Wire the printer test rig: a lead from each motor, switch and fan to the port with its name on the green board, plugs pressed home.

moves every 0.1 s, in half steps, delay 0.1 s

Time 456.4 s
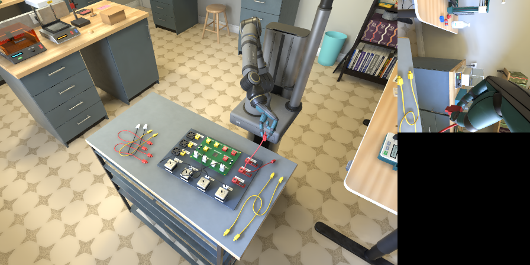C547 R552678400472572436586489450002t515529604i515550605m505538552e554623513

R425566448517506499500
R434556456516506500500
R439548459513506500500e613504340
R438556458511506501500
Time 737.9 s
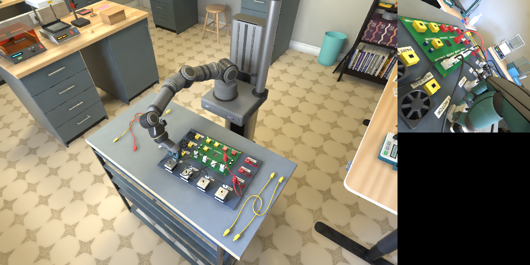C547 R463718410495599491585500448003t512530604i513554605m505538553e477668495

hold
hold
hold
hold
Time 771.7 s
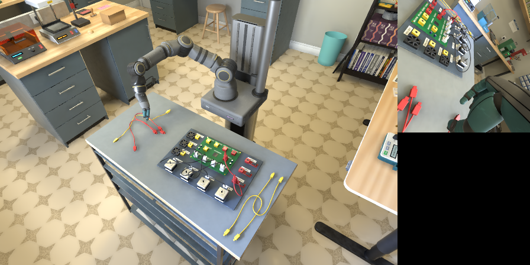C547 R425694459481598500534506406020t513517604i513561605m505537562e473653542

R404496560504522505500
R424496549501518504500
R450498533503514503500
R473498517
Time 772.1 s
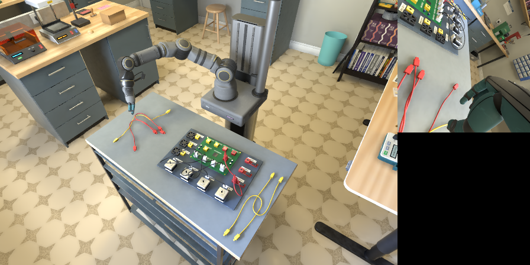C547 R408694470479598504520509402020t513517604i513561605m505537562e471656540

hold
hold
hold
hold
hold
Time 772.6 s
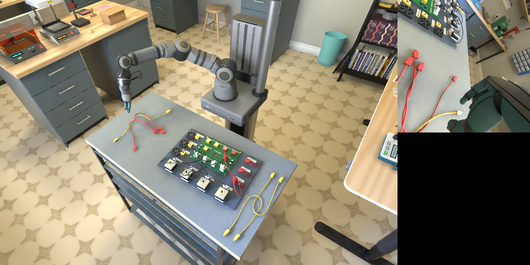C547 R405693473478597506517509402020t513517604i513561605m505537562e471657539

hold
R502498499
hold
hold
R500500497
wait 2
R503502500500506503500t500504500i500497500
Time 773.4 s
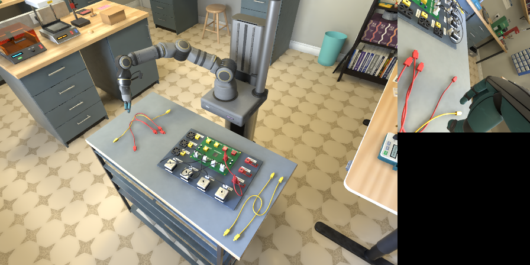C547 R405693472478597506517509402020t513517604i513561605m505537562e471657539

R506504501498514507500
R510506502499524511500i500496500
R514508501499532514500t500503500i500497500
R517510502497538515500t500501500
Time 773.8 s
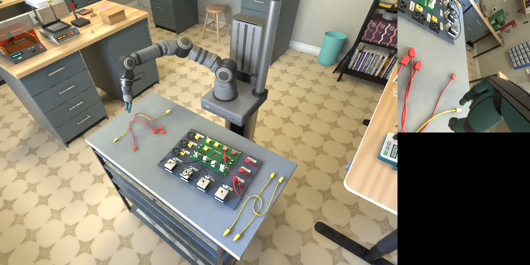C547 R406694472475596507507509401014t513521604i513558605m505537562e473654543

R518512503493540516500t501512497i501489497m500500498
R518514503490540516500t500500501i500499500m500499500
R518514503484538515500t501511497i501490497m500500499
R518514503480536514500t499496502i499504502m500500501
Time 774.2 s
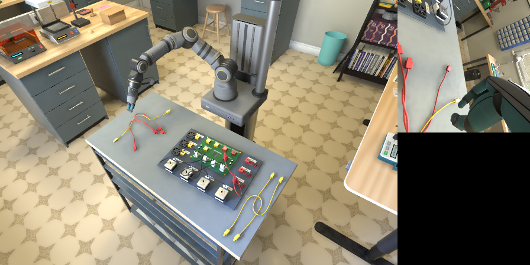C547 R409696473467594511482505402006t513526603i514553604m505536562e480645549

R519514505477534513500t500506499i500494499m500500499
R518514506473532511500t499494502i499506502m500500501
R519514505469530510500
R518514506467528506500
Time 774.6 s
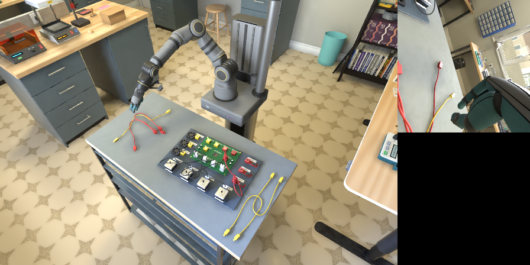C547 R412699474462592504462488408005t513527604i513552605m505536562e490636549

R519516508464526503500
R518514506462522500500t500499500
R516514507459518497500
R516514507461514493500
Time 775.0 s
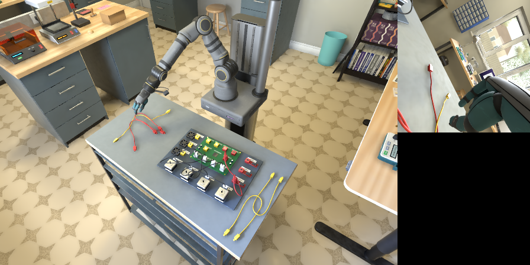C547 R416702474460591487448466422011t512523605i513556605m505537562e499628544

R516516510460512489500
R516516507462510485500
R515516509461506480500
R513516507464504478500
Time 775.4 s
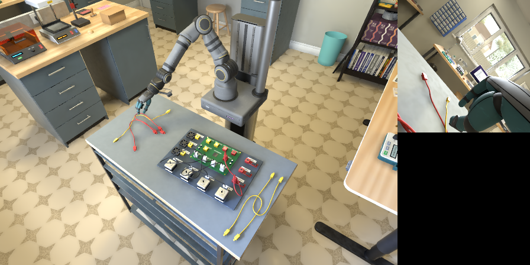C547 R419705476466589468439454435011t512523605i513556605m505537562e498631551

R513516507464500475500
R512516506467498472500
R511514507468496470500
R509512508471496467500
